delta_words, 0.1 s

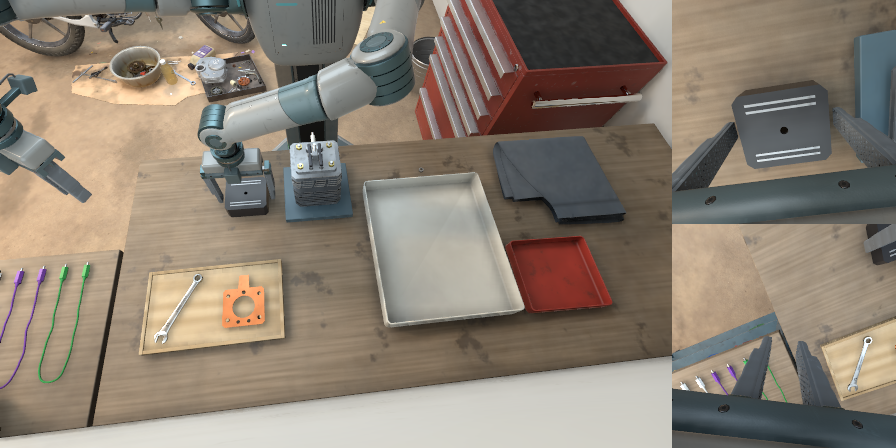R -514 586 355, 0 100 0, 91 0 -41, 33. L -225 782 467, 0 100 -1, 100 0 10, 128. Base. Camera 813, 2 90 44, 100 -2 0

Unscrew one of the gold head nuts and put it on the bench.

R right 0 tipaway 0 L right 6 up 43 ccw 3 B500500500
